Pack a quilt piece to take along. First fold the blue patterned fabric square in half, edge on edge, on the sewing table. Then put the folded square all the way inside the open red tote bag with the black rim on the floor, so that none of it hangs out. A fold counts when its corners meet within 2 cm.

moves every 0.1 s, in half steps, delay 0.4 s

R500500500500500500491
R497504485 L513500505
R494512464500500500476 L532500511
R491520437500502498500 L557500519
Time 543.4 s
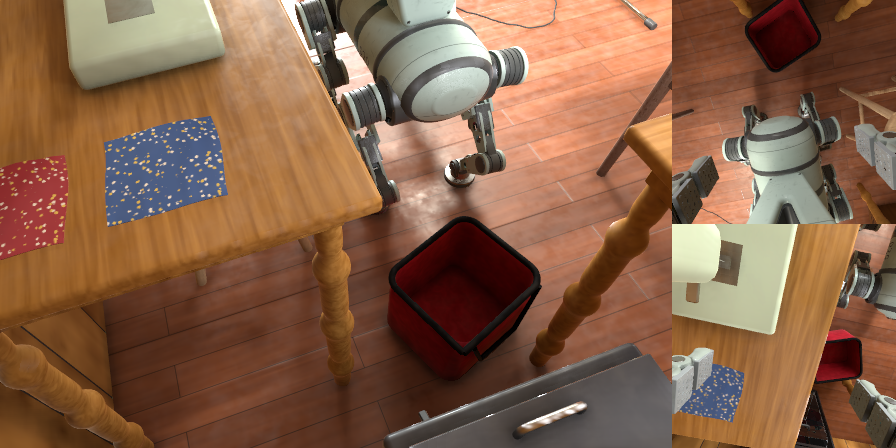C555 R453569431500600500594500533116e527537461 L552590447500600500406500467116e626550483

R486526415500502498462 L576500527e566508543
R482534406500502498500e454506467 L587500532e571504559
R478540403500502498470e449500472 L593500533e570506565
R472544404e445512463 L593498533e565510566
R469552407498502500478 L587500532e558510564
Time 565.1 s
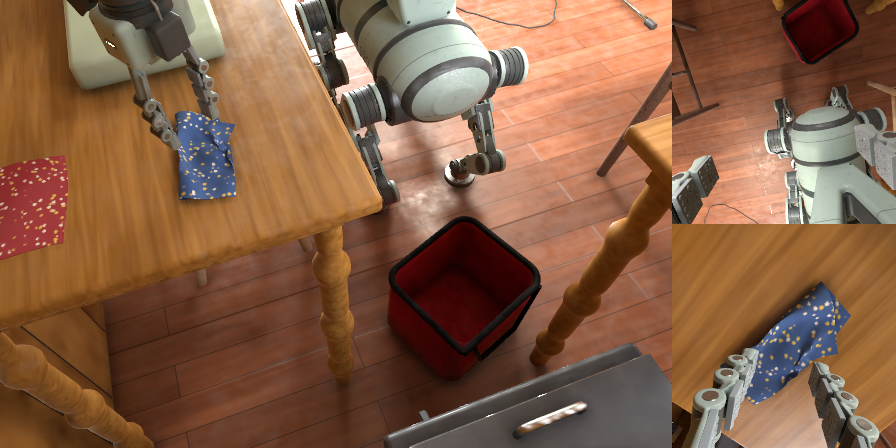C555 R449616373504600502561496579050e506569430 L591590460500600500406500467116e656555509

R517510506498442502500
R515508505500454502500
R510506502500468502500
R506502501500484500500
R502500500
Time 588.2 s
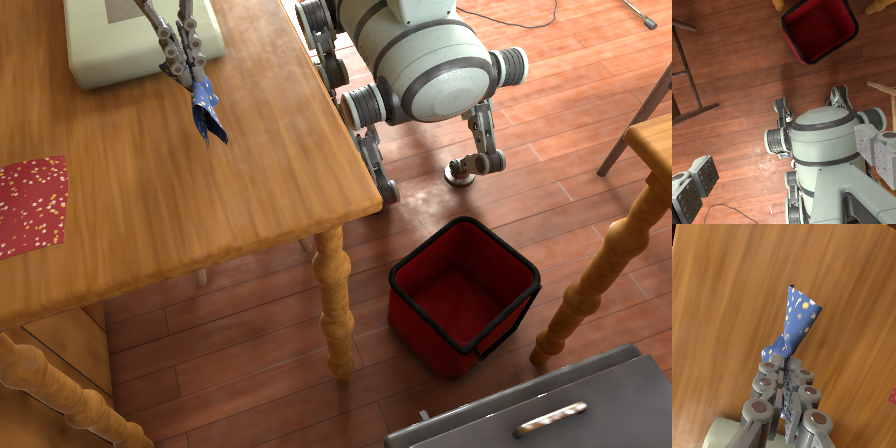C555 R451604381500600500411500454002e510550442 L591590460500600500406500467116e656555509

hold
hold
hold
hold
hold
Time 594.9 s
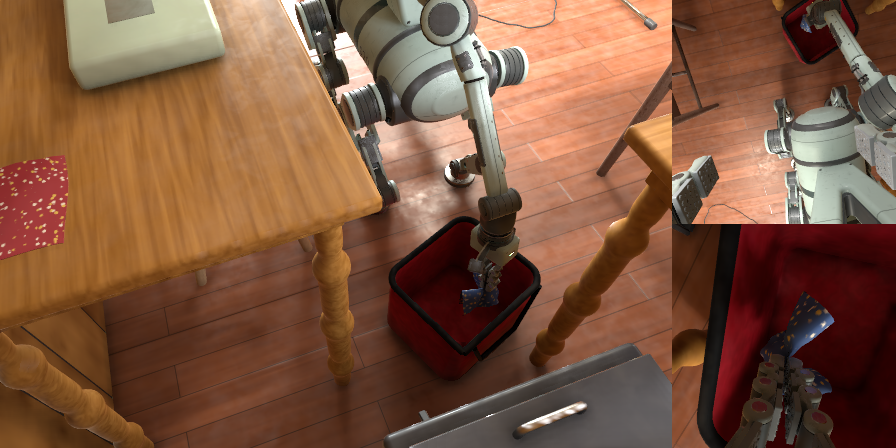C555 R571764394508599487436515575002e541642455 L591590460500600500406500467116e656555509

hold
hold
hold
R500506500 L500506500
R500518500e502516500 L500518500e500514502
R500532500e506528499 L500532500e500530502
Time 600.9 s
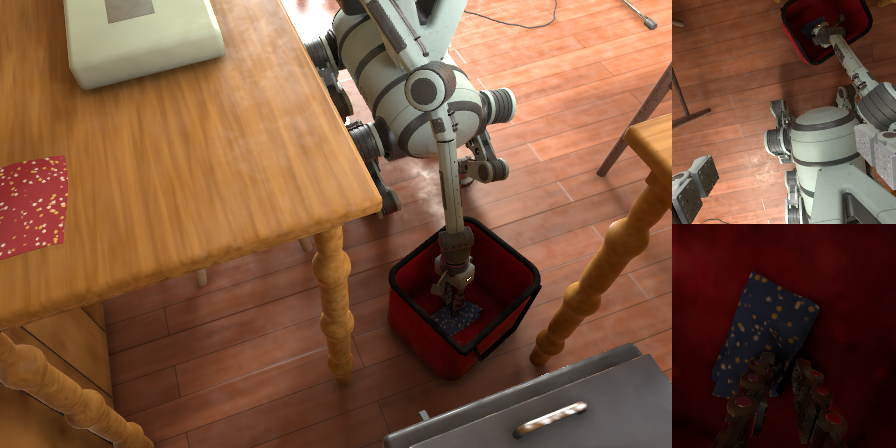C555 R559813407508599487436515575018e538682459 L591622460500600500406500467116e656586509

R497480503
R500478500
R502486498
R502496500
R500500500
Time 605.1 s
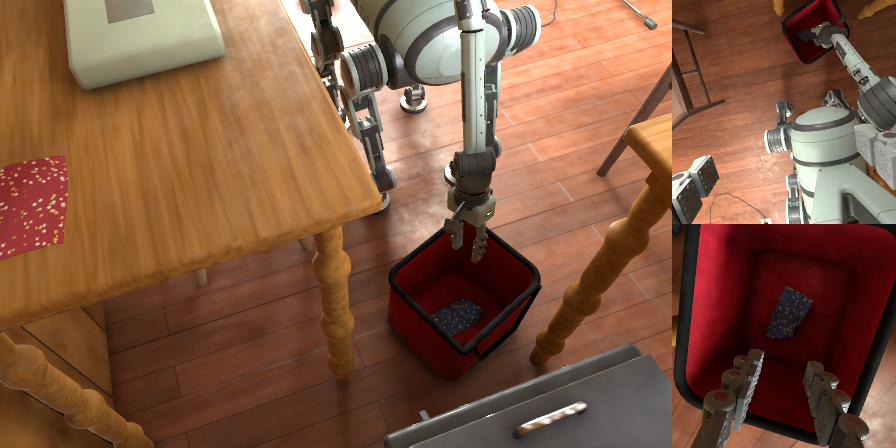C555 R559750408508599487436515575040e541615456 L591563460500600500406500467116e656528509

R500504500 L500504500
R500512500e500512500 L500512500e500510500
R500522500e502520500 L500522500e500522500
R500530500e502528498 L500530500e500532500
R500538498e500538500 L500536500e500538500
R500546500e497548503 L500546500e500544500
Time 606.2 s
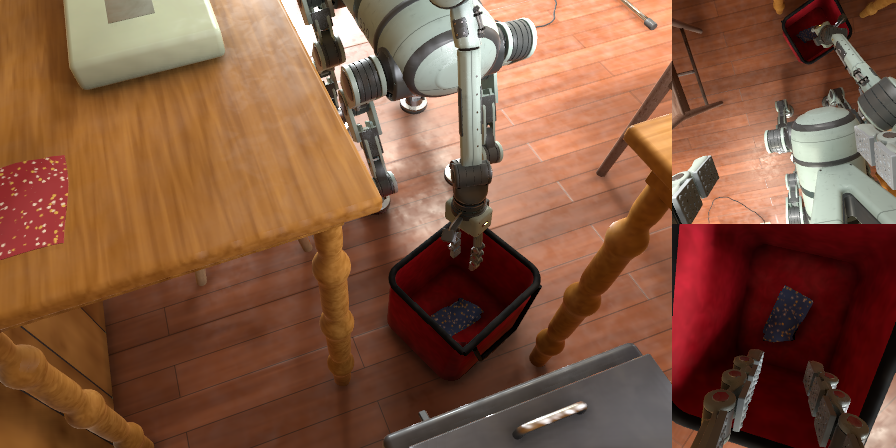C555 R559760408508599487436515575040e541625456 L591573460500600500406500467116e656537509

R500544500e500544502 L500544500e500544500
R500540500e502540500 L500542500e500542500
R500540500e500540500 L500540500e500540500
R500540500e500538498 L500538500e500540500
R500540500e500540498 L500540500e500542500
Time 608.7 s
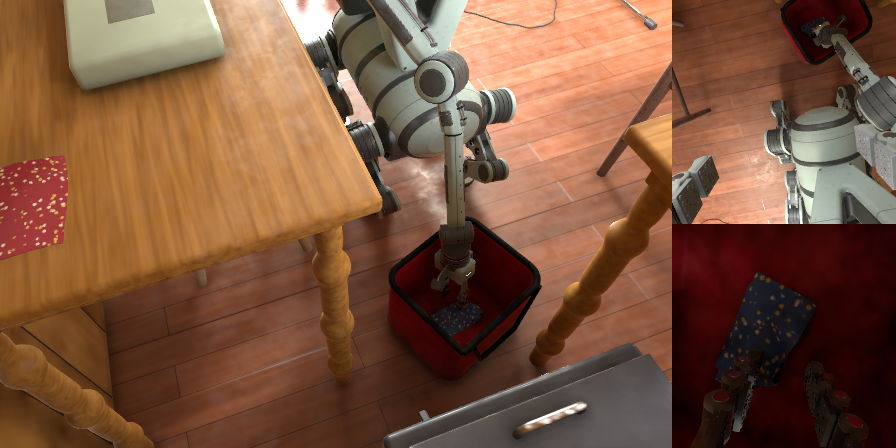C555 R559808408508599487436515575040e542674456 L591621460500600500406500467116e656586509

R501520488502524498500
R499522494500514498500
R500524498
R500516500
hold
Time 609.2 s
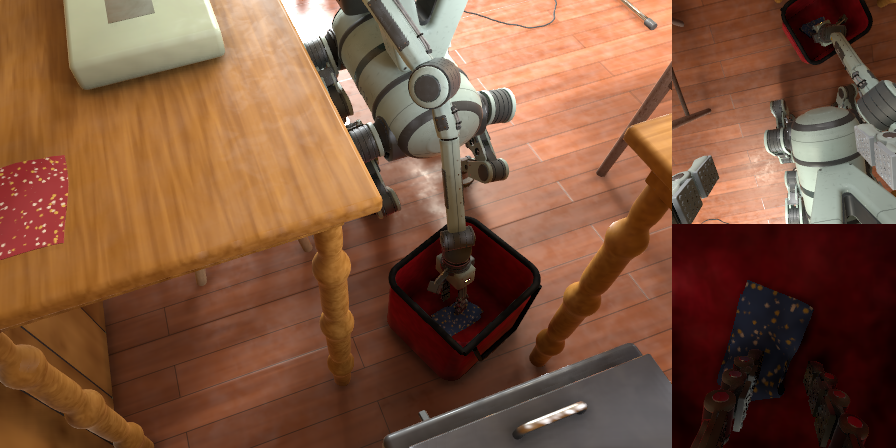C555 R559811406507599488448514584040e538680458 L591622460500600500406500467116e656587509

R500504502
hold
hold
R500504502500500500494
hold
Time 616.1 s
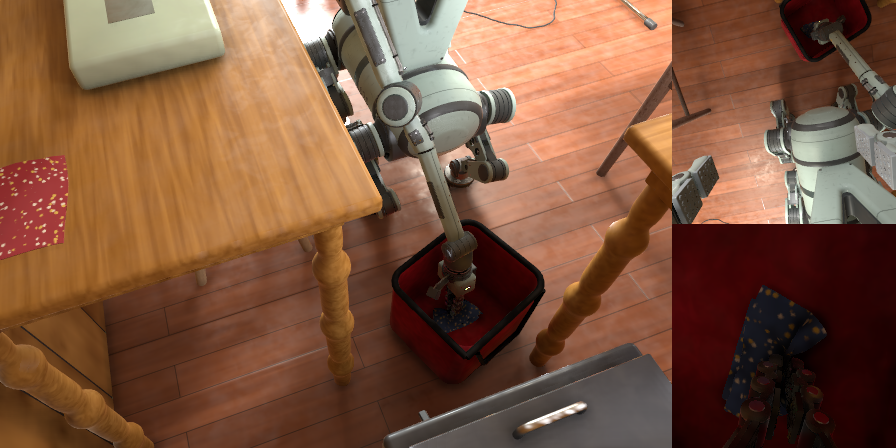C555 R560816404507599488453514587004e523694460 L591621460500600500406500467116e656587509

R497454485503492503495
R493452486505492503500
R490450492507490506500
R485448495508490508500
R484450499511490506500
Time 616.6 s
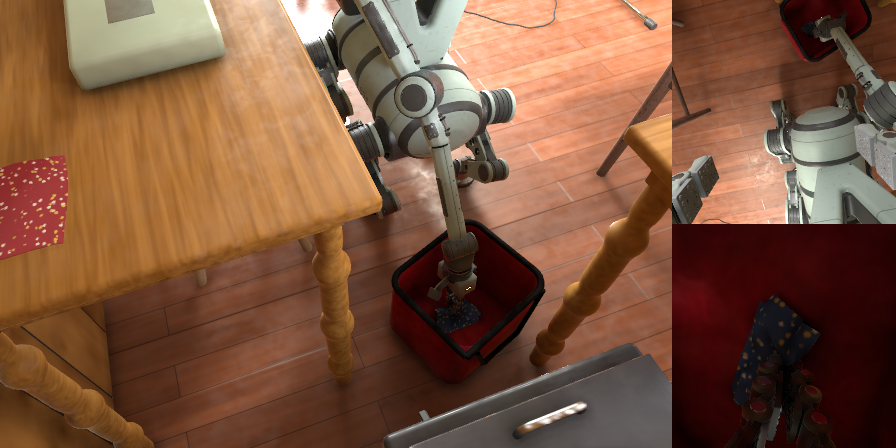C555 R559811402506599489450512586003e534684458 L591622460500600500406500467116e656587509

R484458500511492506500
R489468502507494506500e509468488
R494482501503496503500
hold
hold
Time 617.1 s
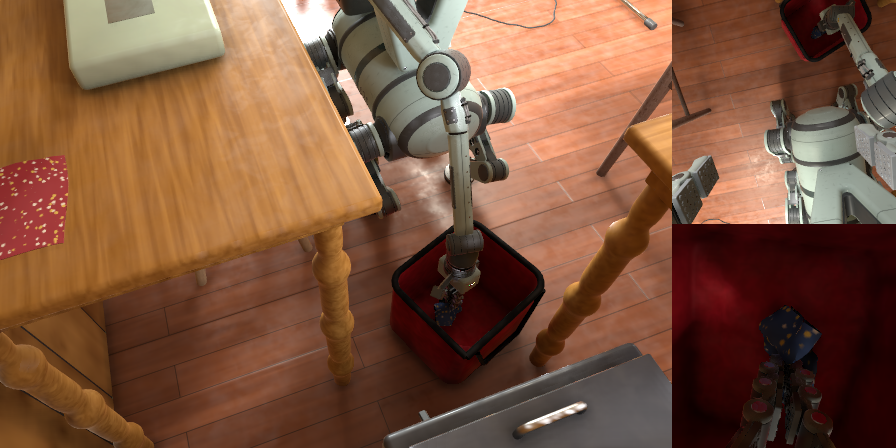C555 R556797399502600496442504581002e542669453 L591622460500600500406500467116e656587509

hold
hold
hold
hold
hold
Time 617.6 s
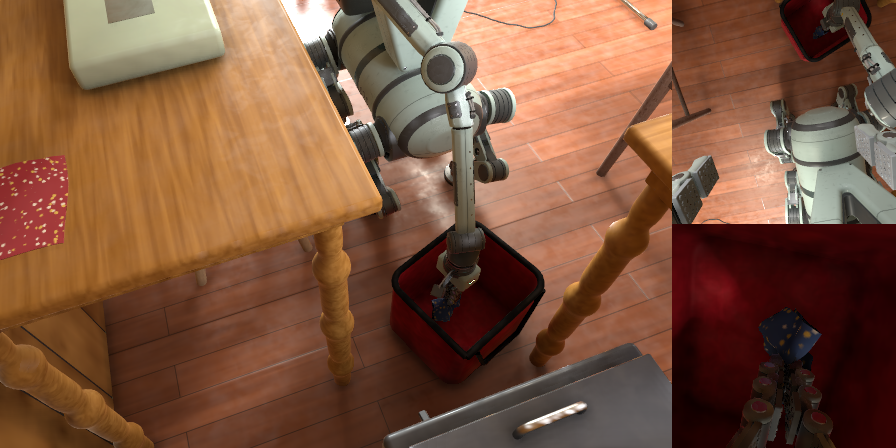C555 R554792400500600500440500580002e543664451 L591622460500600500406500467116e656587509

hold
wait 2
R504512511510498500500
R507524522520494500500e467554503
R508534520515494497500e462564506
R508538512505496495500e461558510
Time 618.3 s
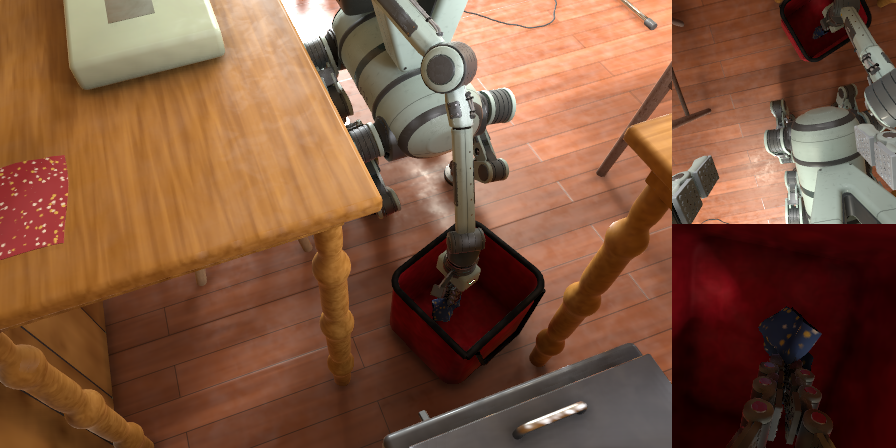C555 R554793400500600500440500580002e543664451 L591622460500600500406500467116e656587509

R505540495492498492500
R506540483479500491500
R506536473472500490500
R509532469470500489500
R510528465469500491500
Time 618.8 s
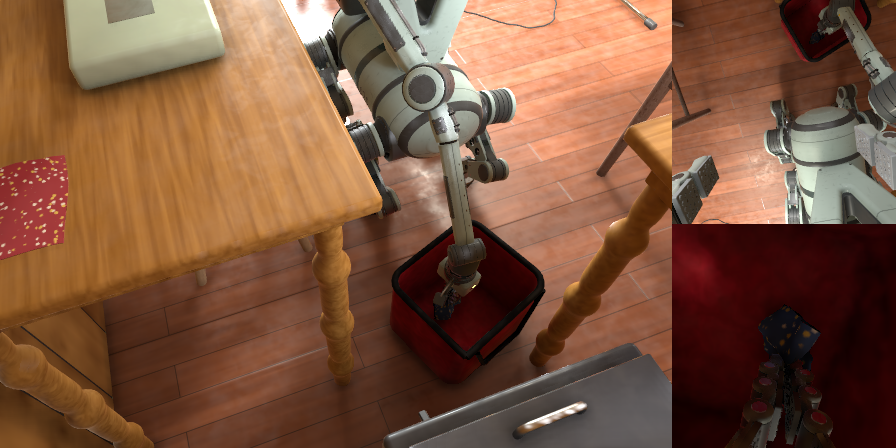C555 R556800403502600510436494577002e535676452 L591621460500600500406500467116e656587509

R510524463469500491500
R510518463473500492500
R509514469481500494516
R506508483489500495500
hold
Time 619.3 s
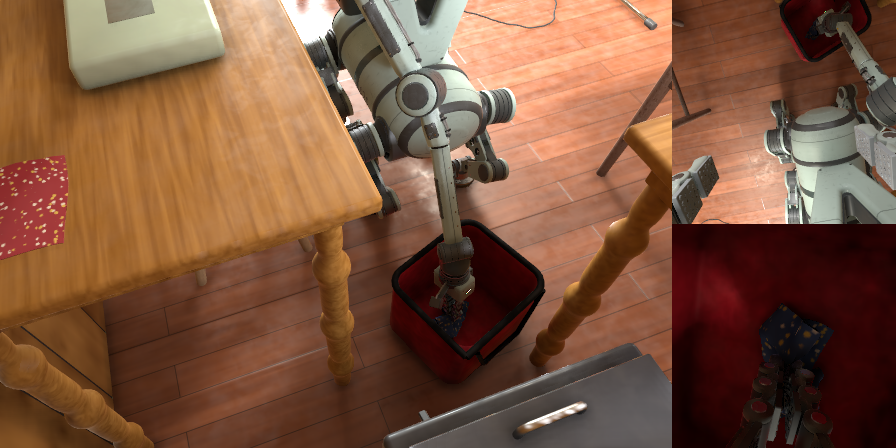C555 R558809396511598484437519575002e533683456 L591622460500600500406500467116e656587509

hold
hold
hold
hold
hold
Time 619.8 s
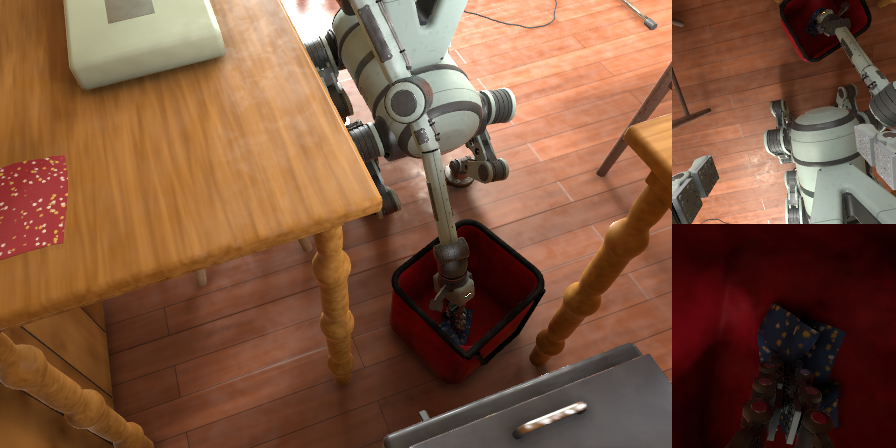C555 R560812390515595472438531572003e527689458 L591622460500600500406500467116e656587509

R500498498500500500518
R501492496
R503484497502500500520
R504474499509500504500
R502468500515500507507
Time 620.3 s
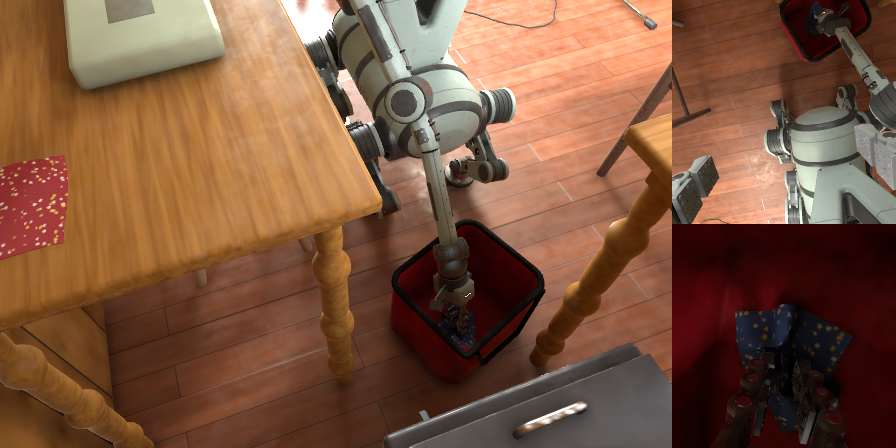C555 R560812390515595472438531572019e527689458 L591622460500600500406500467116e656587509

R498466500517502508500
R498472502515502507500
R498482502509500506500
R500494500
hold
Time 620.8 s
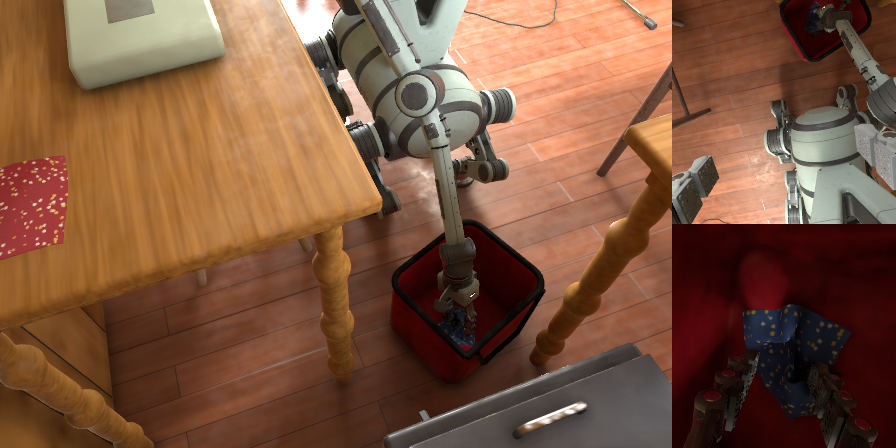C555 R560806390511597479437524574050e532683456 L591622460500600500406500467116e656587509

hold
R498506502493494496492
R495514503485486493484
R493516503481482494500e516488503
R494514499480484496484e505496503
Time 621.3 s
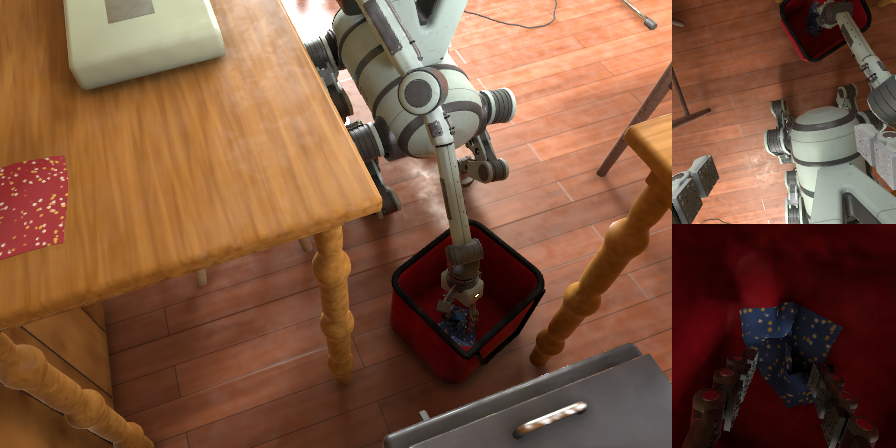C555 R560803390508598484437517576050e533680454 L591622460500600500406500467116e656587509

R497518497488492497500e490514506
R497522495496496499500e477532509
R502522492e466542513
R503518495500500500480e462542512
R504514501
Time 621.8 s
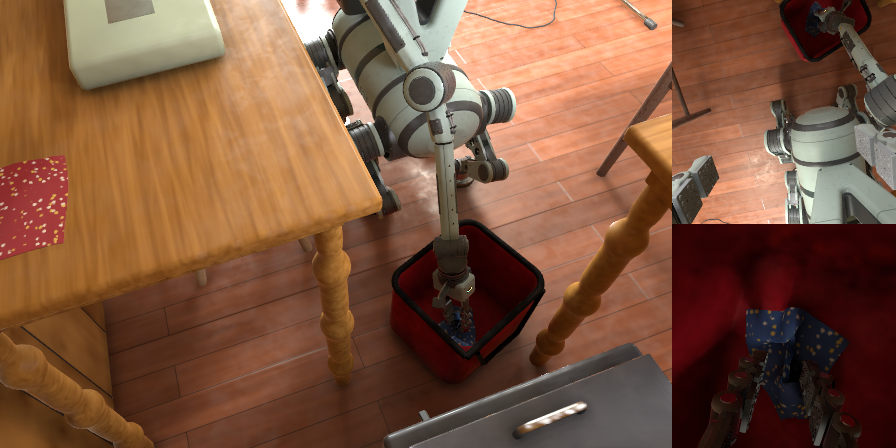C555 R559806390515595472430530564033e536678455 L591621460500600500406500467116e656586509

R502506500500500500472
R500502500
R500498498
R502484498504504501500
R504466501508506502500
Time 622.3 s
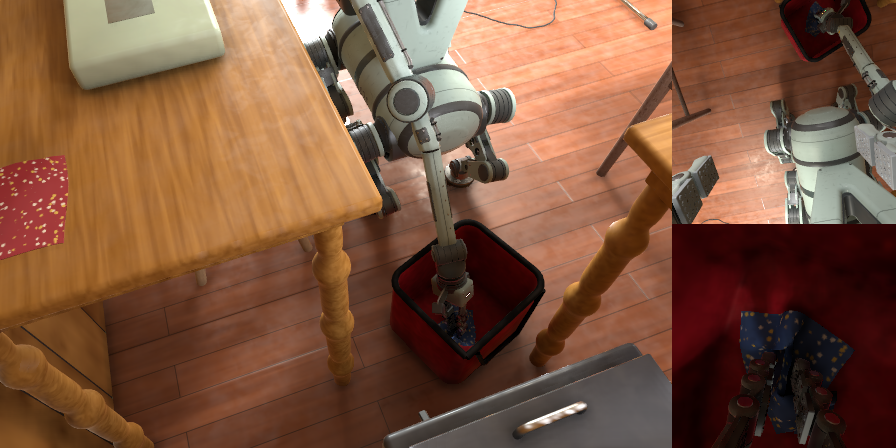C555 R559811389516595472429531563010e528688457 L591622460500600500406500467116e656587509

R505456503511504505500
R503454507513504505500
R503450505515506507500
R505446507517508508500e531448488
R507444508516508510500e523442480
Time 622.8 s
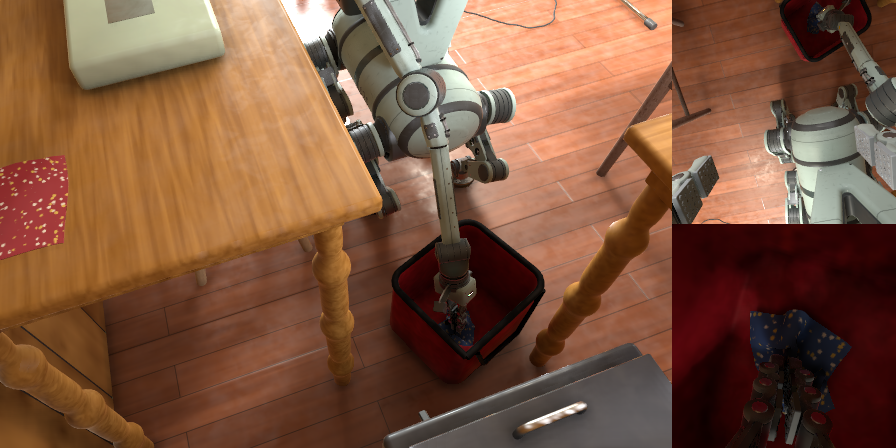C555 R560806389514596475431528566001e533683456 L591622460500600500406500467116e656587509

R507444508516508510500e513444476
R505450505517506508500e506458481
R503462505513504505500e503472488
R502480502507504504500e501486494
hold
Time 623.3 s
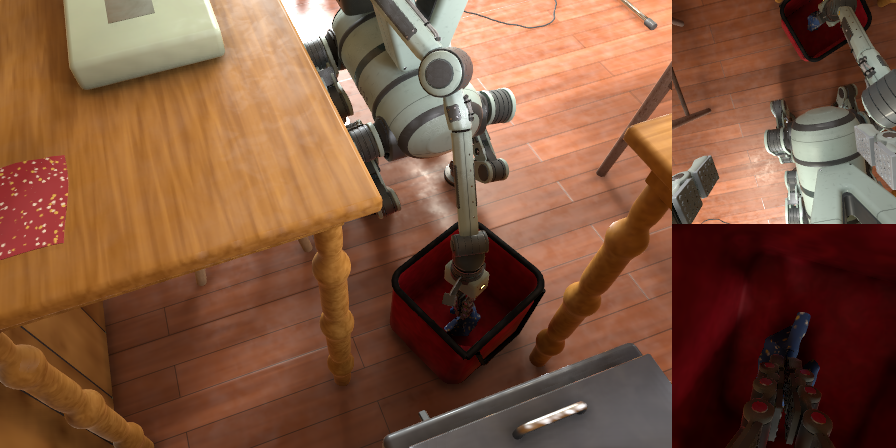C555 R561792391507599488434513574001e543668452 L591622460500600500406500467116e656587509

hold
hold
R500500500
hold
hold
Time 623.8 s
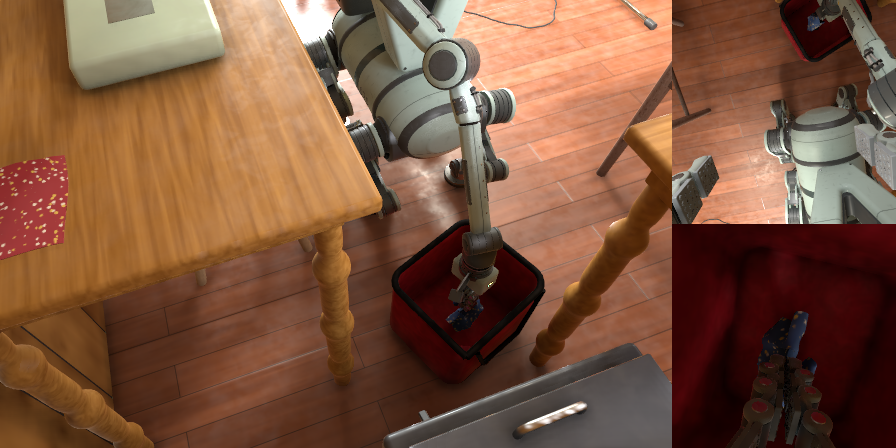C555 R562785392503600496436505577001e544661450 L591622460500600500406500467116e656587509

hold
hold
hold
hold
R500494500e498494500 L500494500e500492500
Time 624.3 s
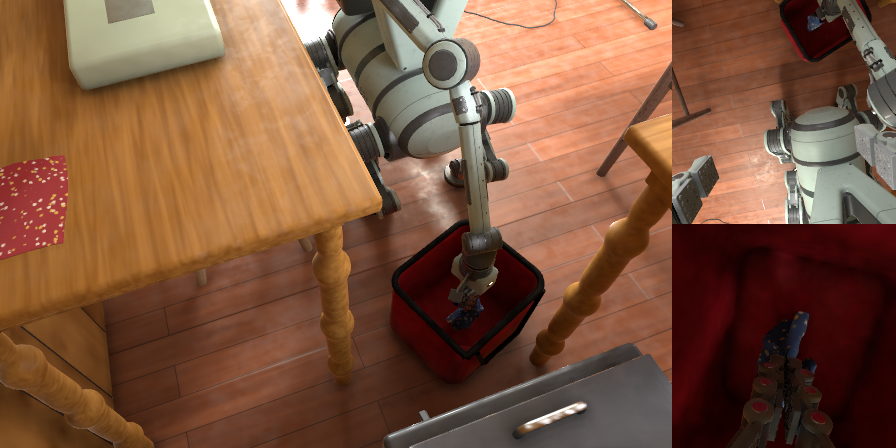C555 R562785392503600495436505577001e544661450 L591622460500600500406500467116e656587509

R500480500e498480500 L500482500e500480500
R500466498e500466500 L500466500e500466500
R500456500e504456501 L500456500e498460500
R500450502e506448499 L500450500e498456500
R500450500e504450499 L500452500e498456500
R500458500e500458500 L500458500e500458500
R498462500e498462500 L500462500e500460500
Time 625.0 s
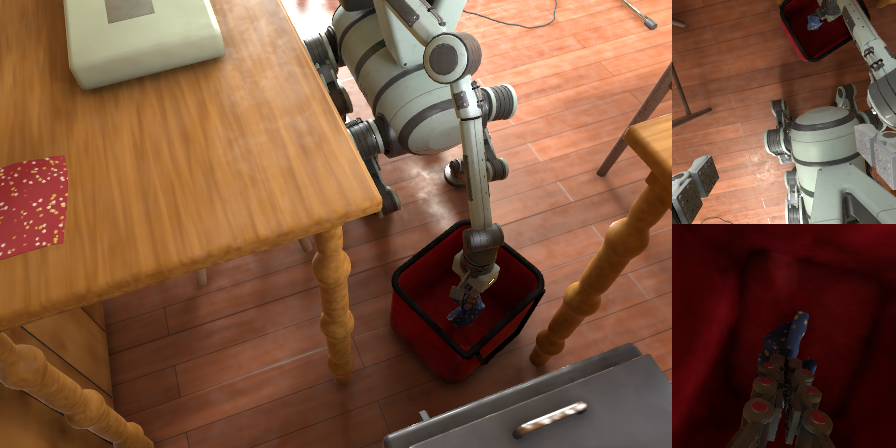C555 R562781392503600495436505577001e544657449 L591617460500600500406500467116e656582509

R498462500e498462500 L500462500e500460500
R500460500e500460500 L500460500e500460500
R500460502e500460500 L500458500e500460500
R500460500e500460500 L500458500e500460500
R500462500e500464500 L500462500e500462500
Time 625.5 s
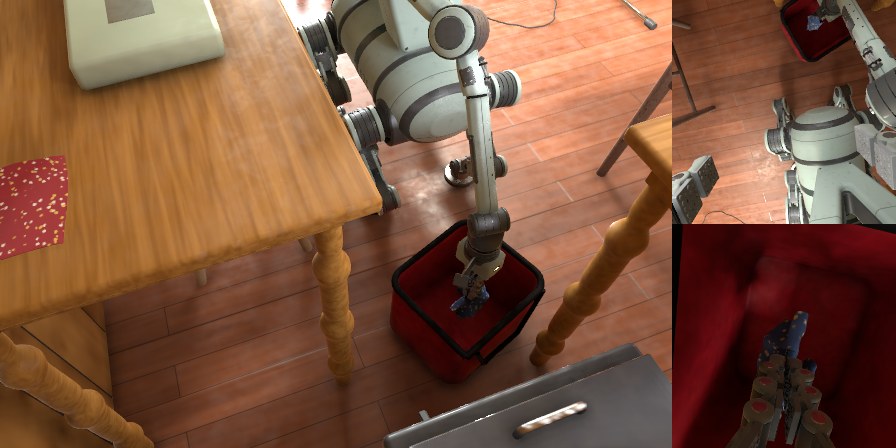C555 R562768392503600495436505576001e545644449 L591605460500600500406500467116e656571509

R500466500e498468500 L500468500e500464500
R500474500e494476501 L500476500e504466501
R500488500e492490500 L500488500e504478501
hold
hold
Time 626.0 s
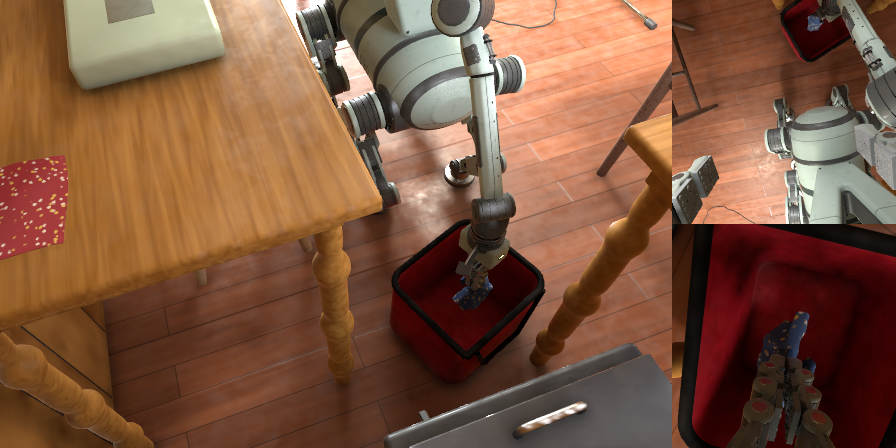C555 R562757392503600495436505577001e545633449 L591593460500600500406500467116e656560509

hold
hold
hold
hold
R494480490505496497500
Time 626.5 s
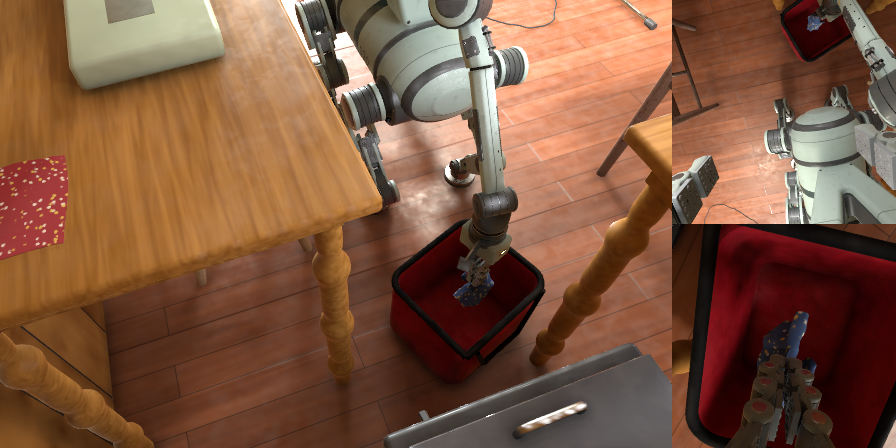C555 R562754392503600495436505577001e543630450 L591591460500600500406500467116e656555509

R488456479510492494500e494474482
R481434465514488491500e488468479
R478422460517484487500e480470471
R477412458517482487500e476468468
R476408460515480487500e474468470
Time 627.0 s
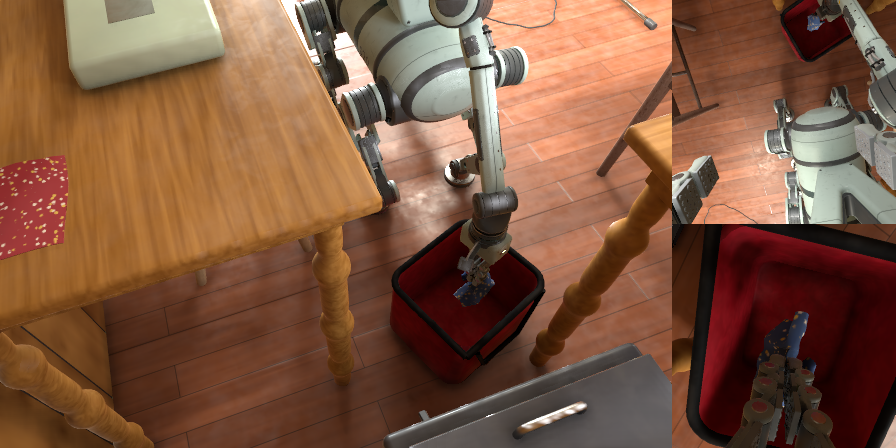C555 R561752391503600496435505576001e543628449 L591590460500600500406500467116e656555509

R475406464508474490500e481454473
R474404468502468492500
R476402470499466494500
R475402472499466494500e498452489
R475402474499464494500e497452495
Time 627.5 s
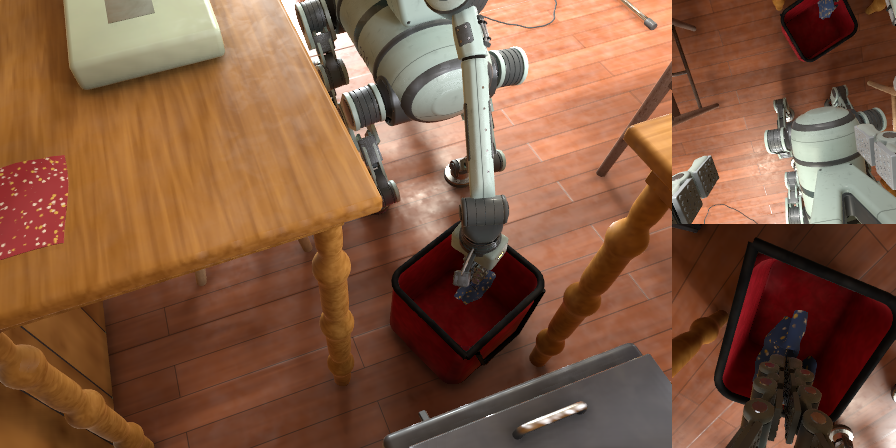C555 R556730381514598512424503566001e538619441 L591590460500600500406500467116e656555509

R475400476497464493500 L500498500
R475398476495468493500
R474400480495470495500
R473398482495470495500
R475398484495470495500
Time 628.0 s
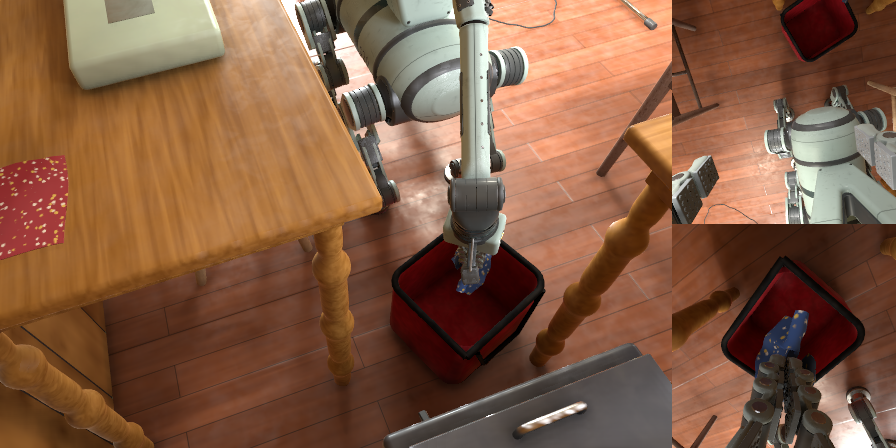C555 R549703373516597516408509538001e537604438 L591590460500600500406500467116e656555509

R474398486495470497500
R474398490495470497500
R470396495495474495500
R469398499495476495500
R469398501495476497500
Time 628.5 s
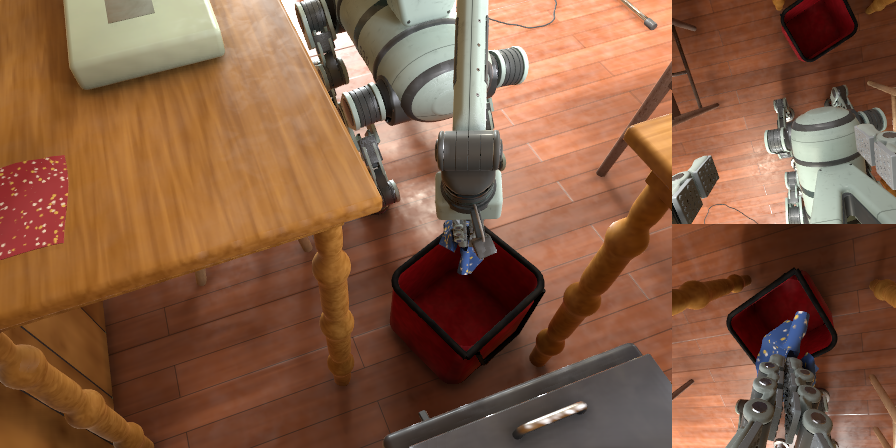C555 R541675367518597516402516509001e535587438 L591590460500600500406500467116e656555509

R469398503495476497500e479442510
R467398503495476495500
R464400504497476495500
R464400506497478497500
R461402508497478497500
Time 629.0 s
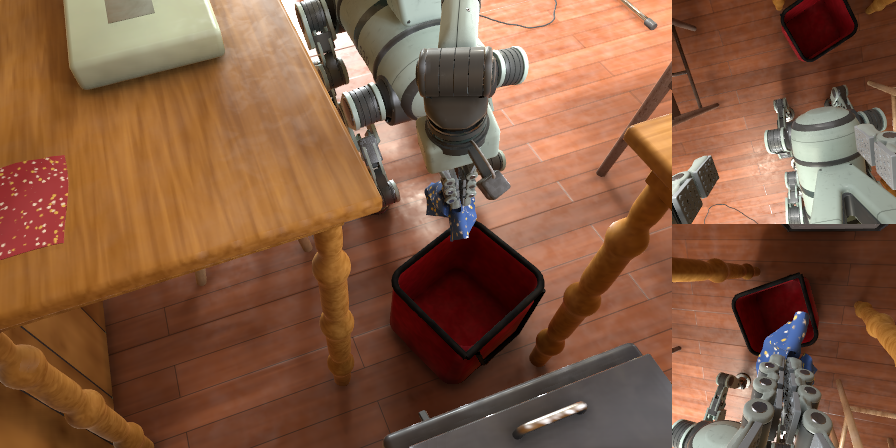C555 R533646366517597514403520483001e533571440 L591590460500600500406500467116e656555509

R455404509497478497500
R445410508497482497500
R434420510493488503500
R420432511492496510500
R410448511491502514500e484466519
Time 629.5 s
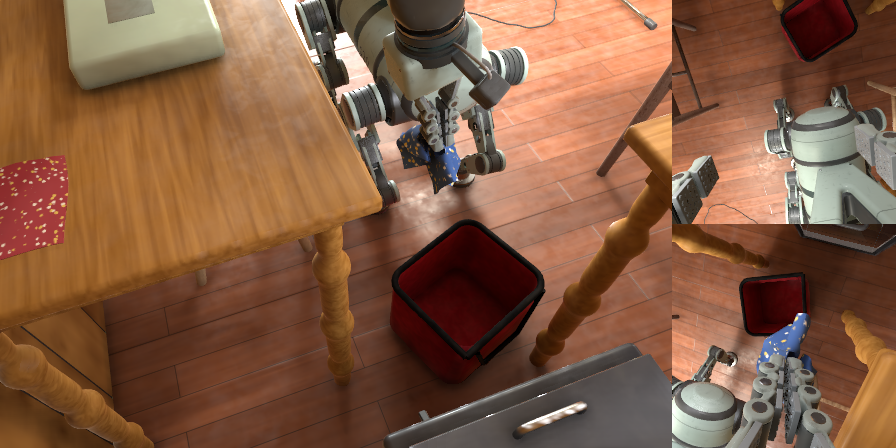C555 R523618368518597514411522461001e526557443 L591590460500600500406500467116e656555509

R399466511490506518500e488470518
R398480514489510522500e500474520
R402490517489512524500e507476526
R405500520488514526500
R411510523488516526500
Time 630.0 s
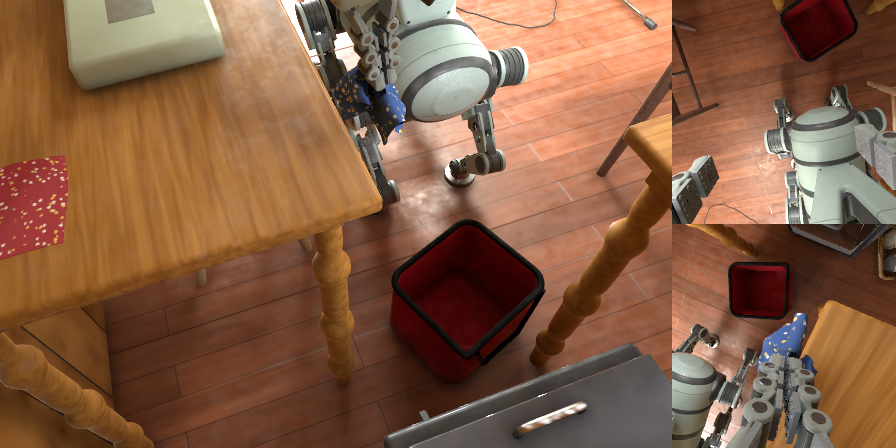C555 R504598371512599508413515452001e519547447 L591590460500600500406500467116e656555509

R432512520489514522500
R454510514492510517500
R478506507
R493502503499502504500
hold
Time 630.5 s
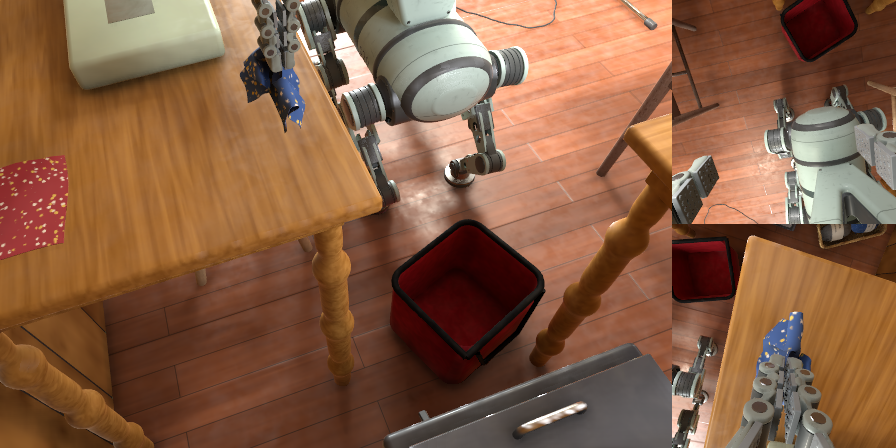C555 R477596376491600497408491463001e521542453 L591590460500600500406500467116e656555509

hold
hold
hold
hold
hold
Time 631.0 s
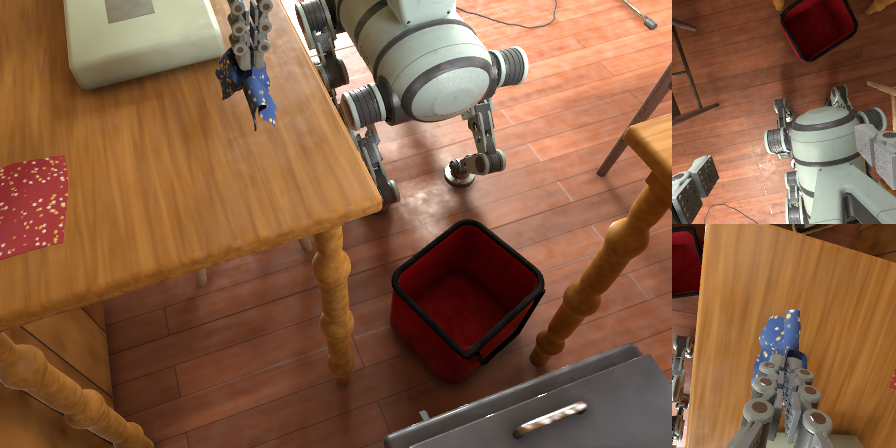C555 R470597378483598494407482468001e524542455 L591590460500600500406500467116e656555509

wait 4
R477504491500500502500
R452508483499500504500
R431512479497500503500
R420512474496500507500
R416514473496500507500
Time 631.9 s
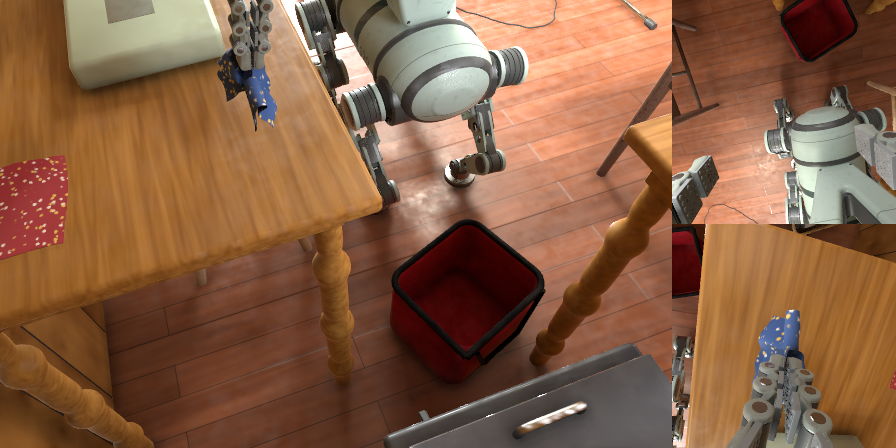C555 R470597378483598494407482468001e524542455 L591590460500600500406500467116e656555509

R422520475496500507500
R436528482
R457534489497500505500e479510485
R494538501499500504500
R528538512500500500500
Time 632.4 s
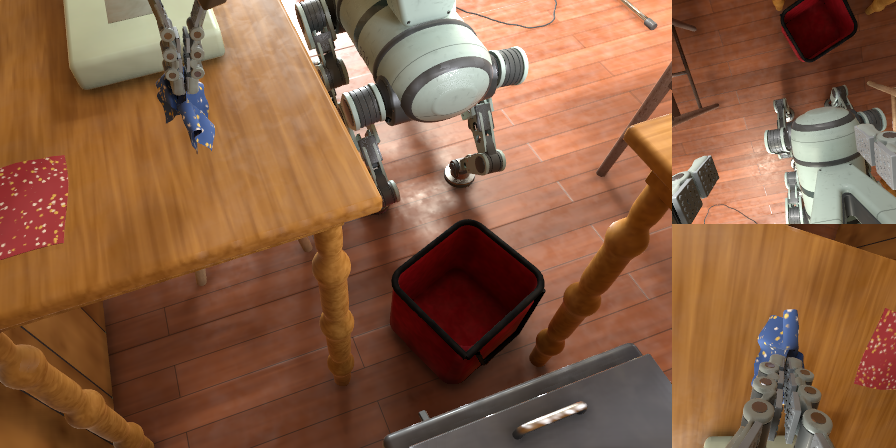C555 R450601372479597493408477468001e513545447 L591590460500600500406500467116e656555509

R543536518501500496500
R543536520503500495500
R543536518504500493500
R544534516504500491500
R541532517504500491500
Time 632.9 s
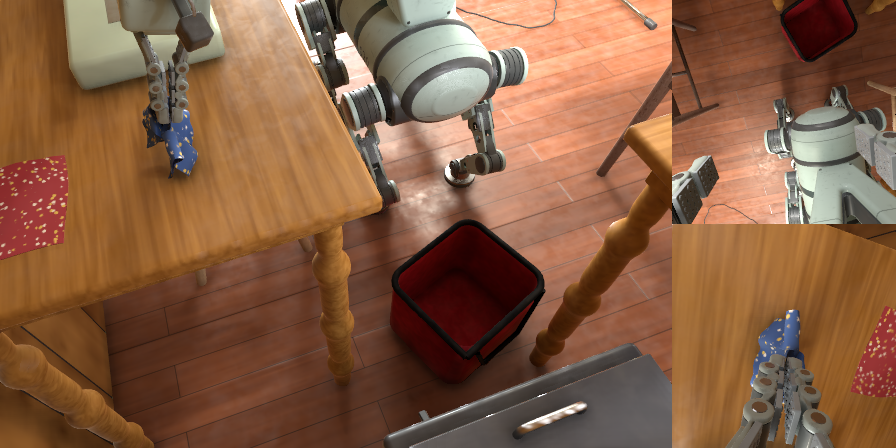C555 R446610371477597492408475468001e511547444 L591590460500600500406500467116e656555509

R537532516504500491500
R536530514502500490500
R534530514502500490500
R532528513504500491500
R526524510504500493500
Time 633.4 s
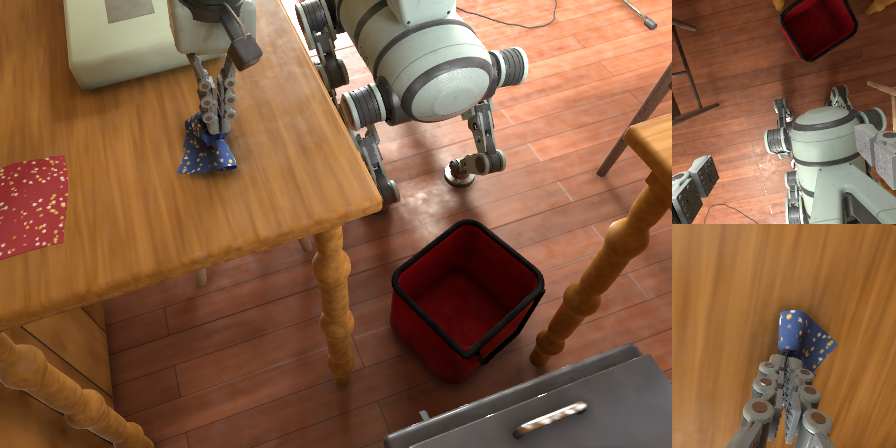C555 R458620376484599495407483468001e518548446 L591590460500600500406500467116e656555509

R515514505
R506504501
hold
hold
hold
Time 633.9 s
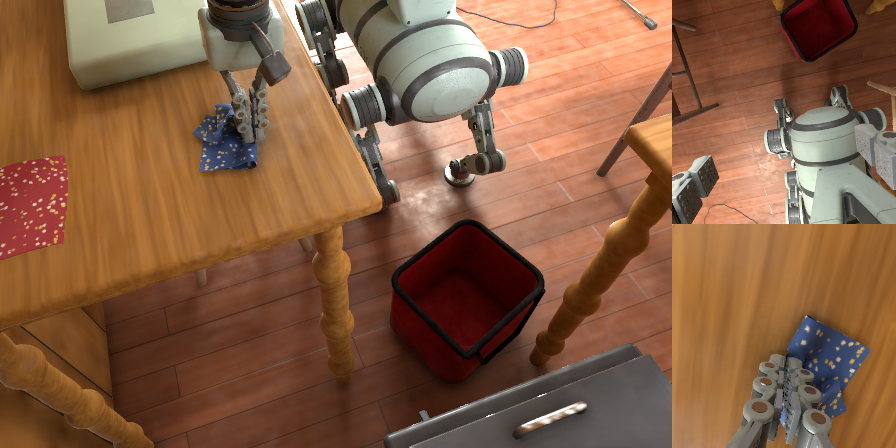C555 R466627379492600497406491467001e521548447 L591590460500600500406500467116e656555509

R500500500500500500516
hold
hold
hold
hold
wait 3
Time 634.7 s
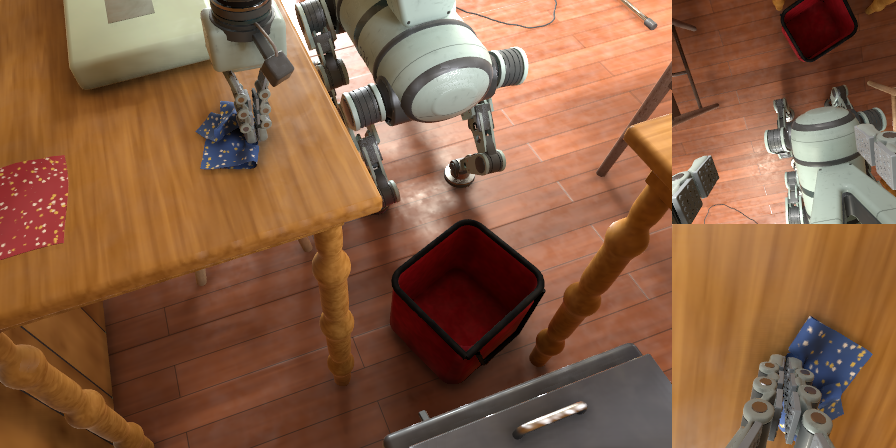C555 R466627379492600497406491467004e522548448 L591590460500600500406500467116e656555509

R500500500500500500516
R504492501
R509482504500500500523
R505464503
R496450501500500498528
R471442502501500494500e461472502
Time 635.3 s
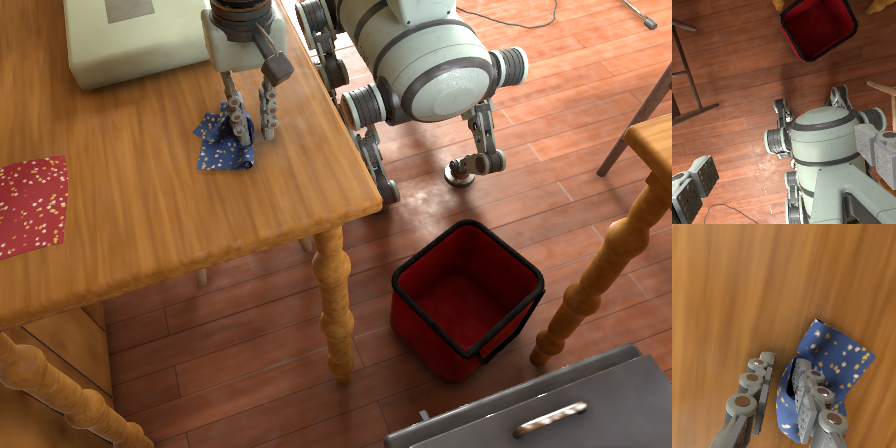C555 R466627379492600497406491467023e522548448 L591590460500600500406500467116e656555509

R452444506505500489529e438470494
R449458507505500489500e439480491
R460474505504500493500e452488494
R479488502501500496500e474494496
hold
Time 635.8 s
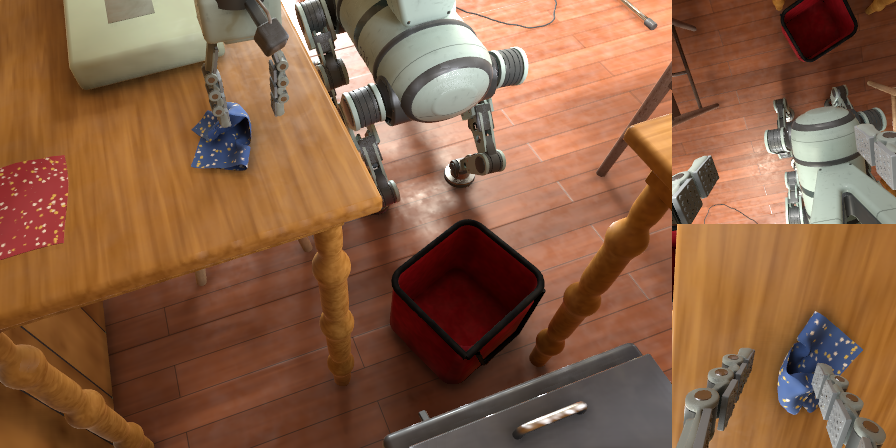C555 R465617380493600497406493468062e519544450 L591590460500600500406500467116e656555509

hold
hold
R499504494502480498493
R498508483502460498482
R495514476503446497500
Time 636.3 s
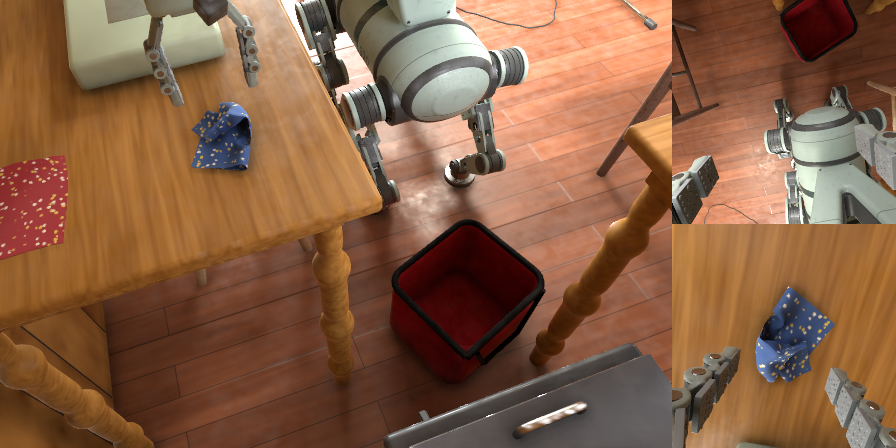C555 R456610381500600500405500467080e509541448 L591590460500600500406500467116e656555509

R495514474505436497473
R496514472505432497500
R496516471505430497484
R494518472503430497500
R493518474503434497486e477528476
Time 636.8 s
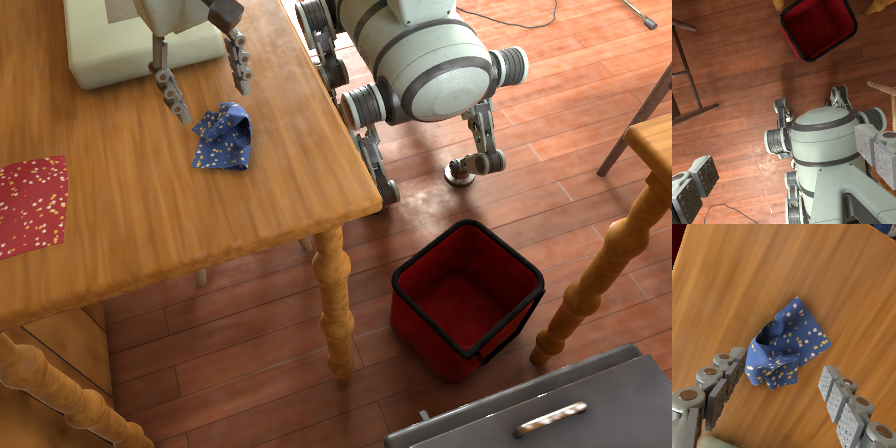C555 R456612377502600502421503439062e504542446 L591590460500600500406500467116e656555509

R497524477503444497500e485530476
R498534481503458497495e493530478
R498542489500478498500e501524484
R498546498
R500540500
